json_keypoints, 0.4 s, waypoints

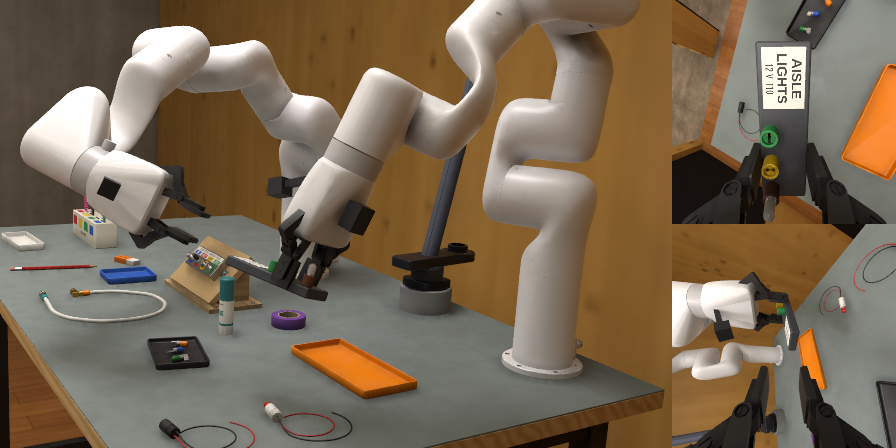R 556 64 225, -49 80 -34, 40 -13 -91, 32. L 489 250 186, 34 -21 -92, -93 -24 -29, 45. Camera 1126 1118 454, -61 -77 -18, -79 62 5
{"right": {"points": [615.6, -32.6, 264.9, 545.9, 67.1, 248.3, 566.6, 60.1, 201.0]}, "left": {"points": [449.1, 275.0, 296.2, 459.3, 242.1, 176.7, 519.7, 257.6, 195.3]}}

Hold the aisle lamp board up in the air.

{"right": {"points": [606.2, 1.7, 244.5, 538.2, 103.8, 239.5, 555.6, 99.7, 190.5]}, "left": {"points": [451.8, 287.1, 313.5, 466.7, 254.6, 195.6, 519.1, 260.0, 214.0]}}
